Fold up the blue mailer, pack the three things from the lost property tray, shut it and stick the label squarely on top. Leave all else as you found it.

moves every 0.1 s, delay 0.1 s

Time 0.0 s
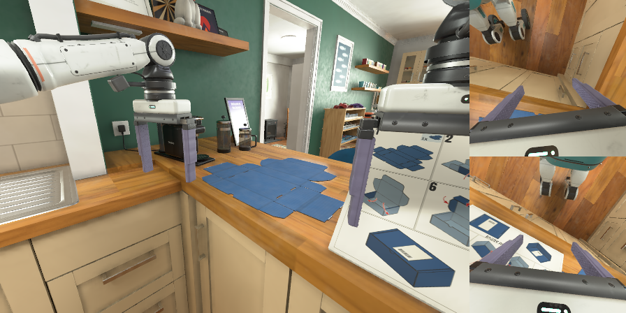C516 R555540301500600500411500546128e581486231 L459544362500600500411500546128e416498305 E527516

hold
R500498500 L500498500
R500494500e500494500 L500494500e500494500
R500488500e500487500 L500488500e499487500
R500482500e500481500 L500482500e499482500
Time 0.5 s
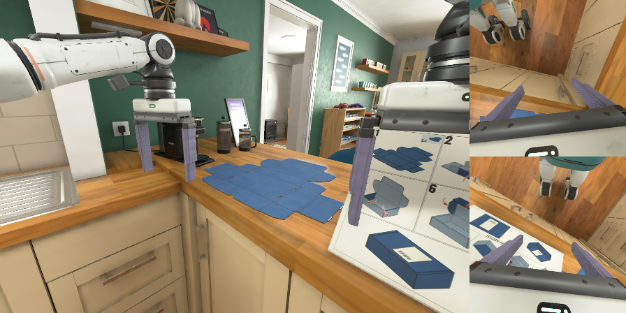C516 R555540301500600500411500546128e581487231 L459543362500600500411500546128e416498304 E527516

R500478500e500479500 L500478500e501479500
R500474500e499479501 L500474500e503477500
R500476500e499479501 L500476500e502478500
R500478500e499479500 L500477500e501479500
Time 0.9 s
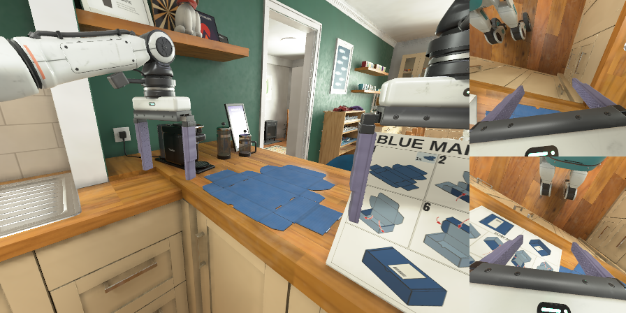C516 R555538301500600500411500546128e580487232 L459542362500600500411500546128e416498304 E527516

R500480500e500479500 L500480500e500480500
R500480500e500480500 L500481500e500480500
R500480500e500480500 L500480500e500480500
R500481500e500480500 L500480500e500480500
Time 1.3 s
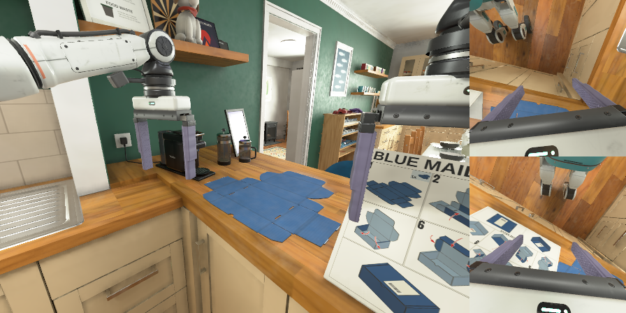C516 R555538301500600500411500546128e580487232 L459542362500600500411500546128e416498304 E527516

R500481500e500480500 L500481500e500480500
R500480500e500480500 L500481500e500480500
R500480500e500480500 L500480500e500480500
R500481500e501480500 L500480500e499480500
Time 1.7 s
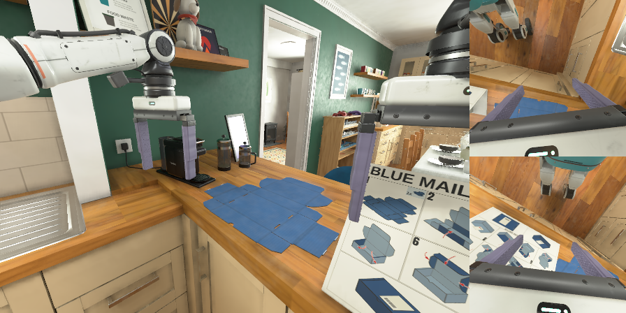C516 R555538301500600500411500546128e580487232 L459542362500600500411500546128e416498304 E527516

R500479500e500479500 L500479500e500479500
R500479500e500479500 L500479500e500479500
R500480500e500479500 L500480500e500479500
R500482500e501480500 L500482500e498480500
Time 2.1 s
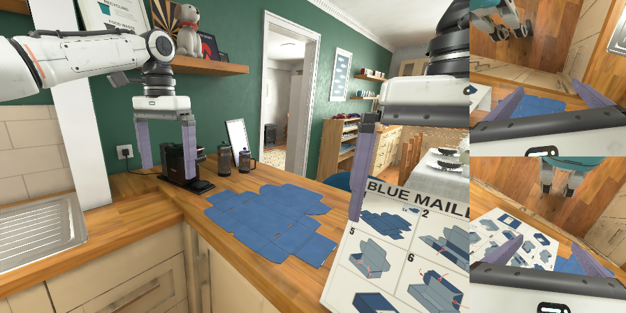C516 R555538301500600500411500546128e580487232 L459542362500600500411500546128e416498304 E527516

R500486500e502480499 L500486500e497482500
R500492500e502487499 L500492500e498488500
hold
hold
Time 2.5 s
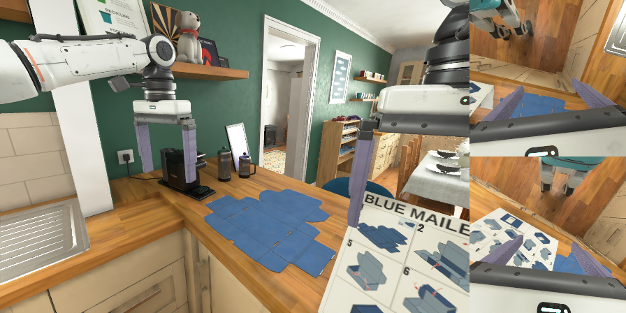C516 R555540301500600500411500546128e581486232 L459544362500600500411500546128e416498305 E527516

hold
hold
hold
E496501
E479503
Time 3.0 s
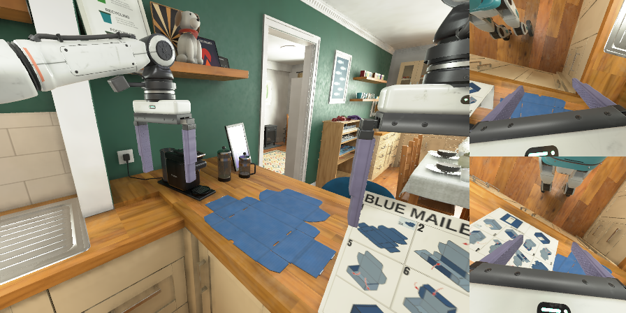C516 R555540301500600500411500546128e581486231 L459544362500600500411500546128e416498304 E527516

E452507
E419512
E389516
E366520
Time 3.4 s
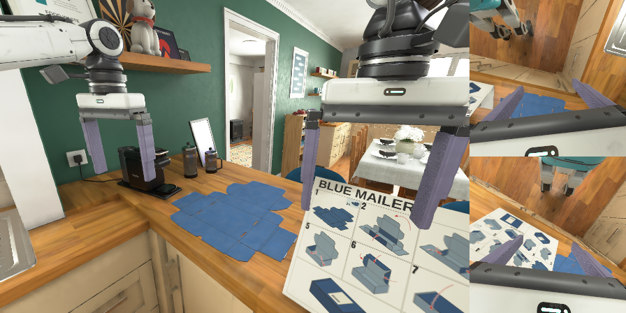C518 R537539312500600500403500525128e578485250 L430543350500600500403500525128e400497284 E514518

E351522
E346523
E351522
E365520
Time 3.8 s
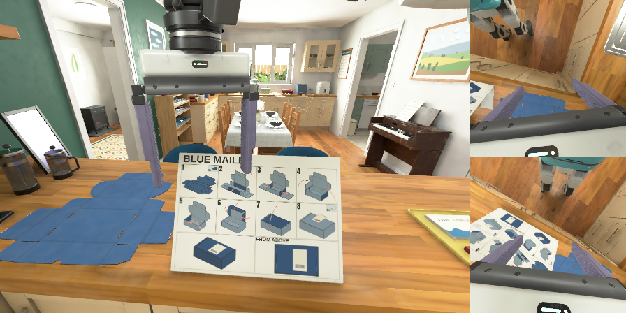C523 R479537319500600500407500462128e549483293 L371541285500600500407500462128e386495215 E477524

E389517
E420512
E454507
hold
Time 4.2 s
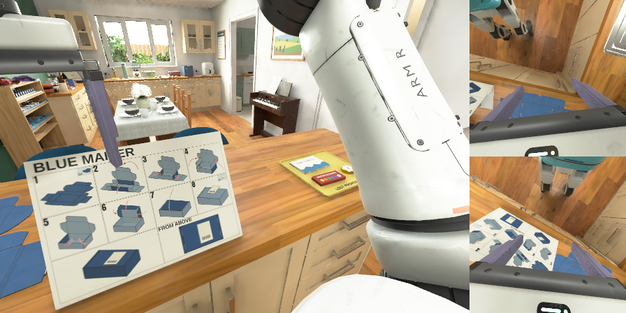C527 R440536301500600500434500425128e514482309 L359539222500600500434500425128e404493166 E451528

hold
hold
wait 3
E502501
E519506
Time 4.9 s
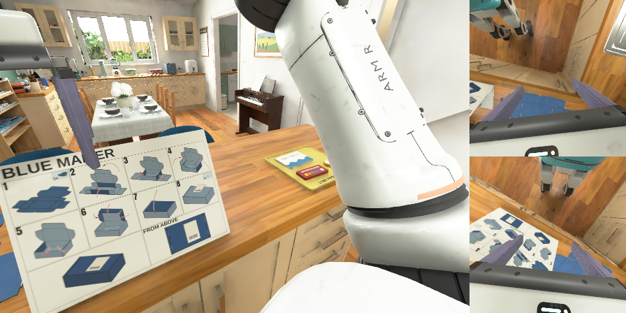C528 R437535298500600500438500422128e510482310 L359539215500600500438500422128e407493162 E448528

E548516
E582527
E611536
E628542
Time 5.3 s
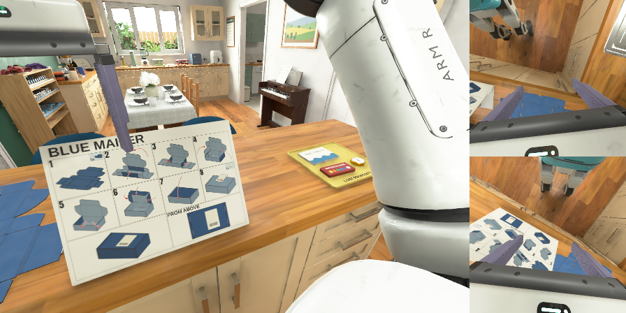C531 R450534308500600500426500433128e523481307 L359538239500600500426500433128e398492178 E458531

E631543
E618538
E591529
E555518
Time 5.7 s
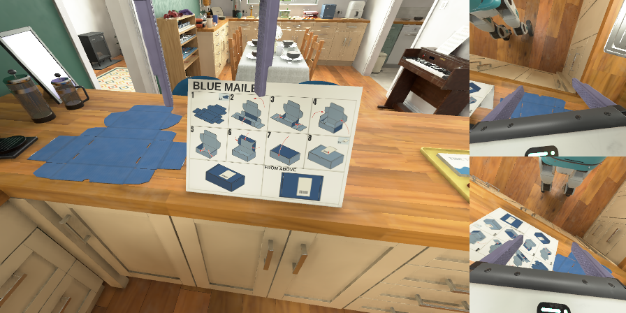C541 R498531323500600500402500481128e561477284 L384534311500600500402500481128e386488239 E489541

hold
hold
hold
hold
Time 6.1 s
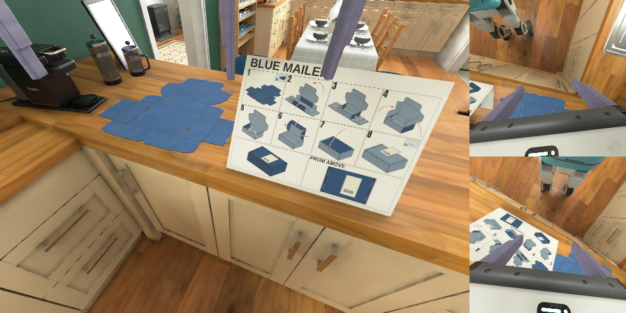C545 R515529322500600500400500500128e570476273 L402533332500600500400500500128e390487261 E500545

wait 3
B500500504
B500500512
B500500521
L499500499 B500500529
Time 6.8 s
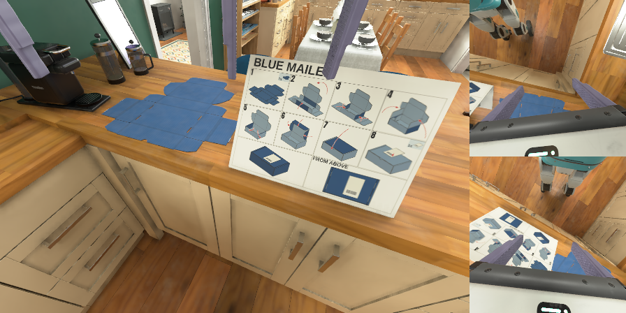C545 R515529322500600500400500500128e570476272 L402533332500600500400500500128e390487261 E500545

B500500536
R499500500 B500500544
L499500500 B500500551
B500500557
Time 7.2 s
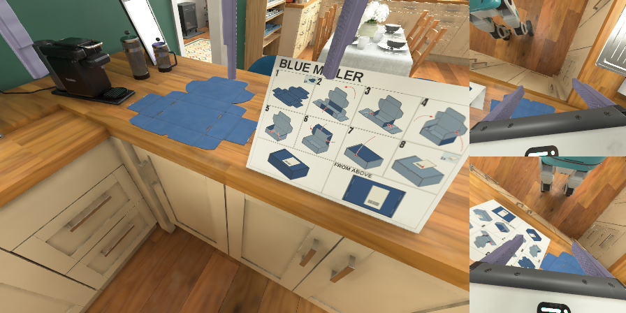C545 R515529322500600500400500500128e570476272 L402533332500600500400500500128e389487261 E500545

B500500563
B500500569
L499500499 B500500573
R499500500 B500500576
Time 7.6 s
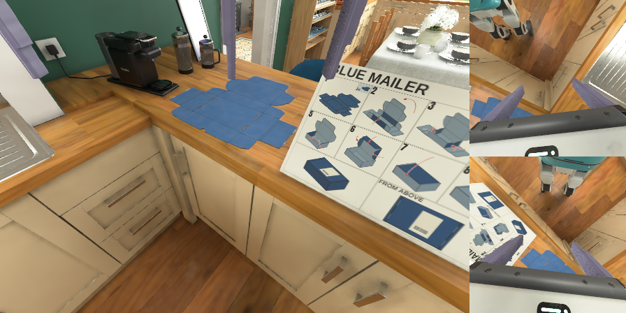C545 R515529322500600500400500500128e570476272 L402533332500600500400500500128e389487261 E500545

B500500579
B500500581
B500500582
B500500582
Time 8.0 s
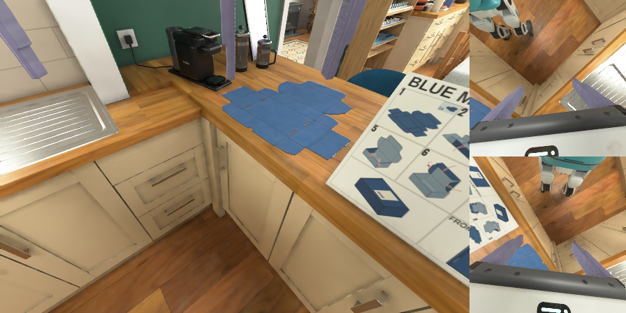C545 R515529322500600500400500500128e569476272 L401533332500600500400500500128e389487261 E500545

B500500581
B500500579
B500500576
B500500573
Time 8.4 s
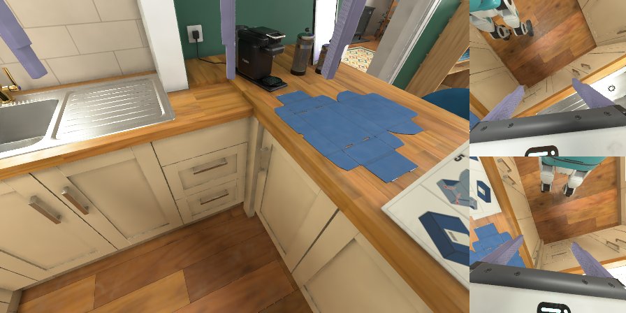C545 R515529322500600500400500500128e569476273 L401533332500600500400500500128e389487261 E500545

B500500569
B500500565
B500500559
L501499500 B500500552
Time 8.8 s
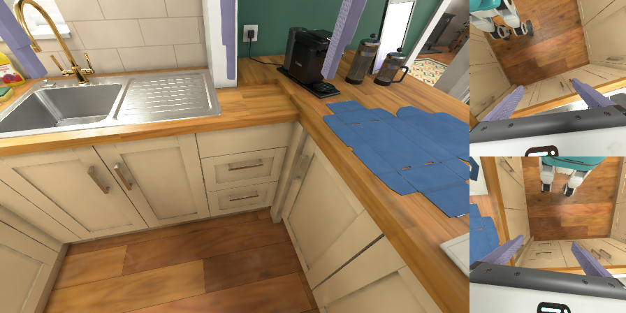C545 R515529322500600500400500500128e569476273 L401533332500600500400500500128e389487261 E500545

B500500545
R501500500 B500500538
L501500501 B500500530
B500500522
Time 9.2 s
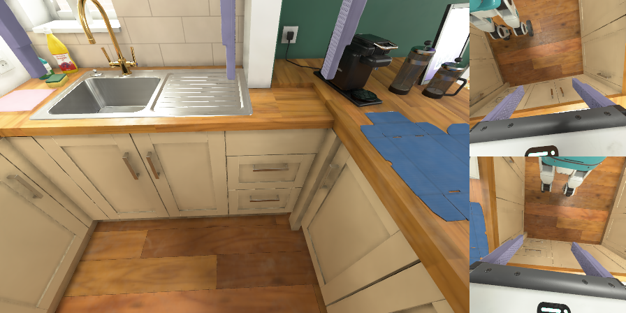C545 R515529322500600500400500500128e570476273 L402533332500600500400500500128e389487261 E500545

R501500500 B500500514
R502500500 L501500500
hold
hold
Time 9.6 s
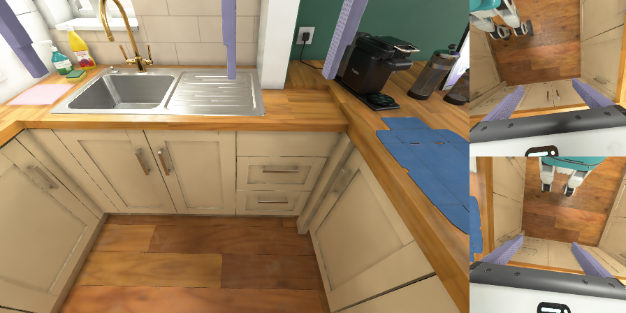C545 R515529322500600500400500500128e570476272 L402533332500600500400500500128e390487261 E500545

hold
hold
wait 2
L497499499501499500500
L494497497501499499500
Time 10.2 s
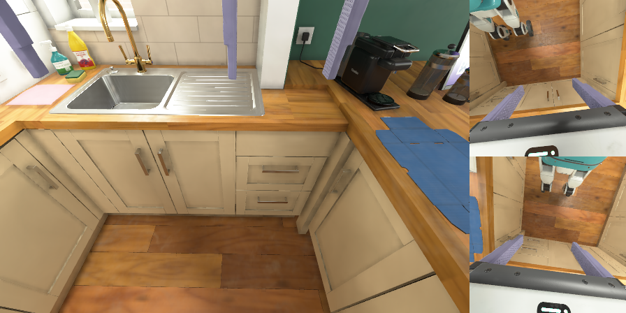C545 R515529322500600500400500500128e570476272 L402533332500600500400500500128e390487261 E500545

L491496494502498499500
L489495493503498499500
L486495492503497498500e491500485
L484495490503497497500e490500482
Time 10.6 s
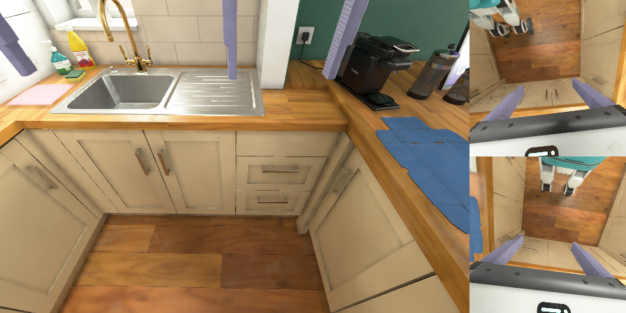C545 R515529322500600500400500500128e570476272 L398531330501600503400501498128e387488257 E500545

L482495488504496497500e487503479
L482496487505496496500e485506478
L482498485505496495500e485508476
L482499484505496495500e484511475
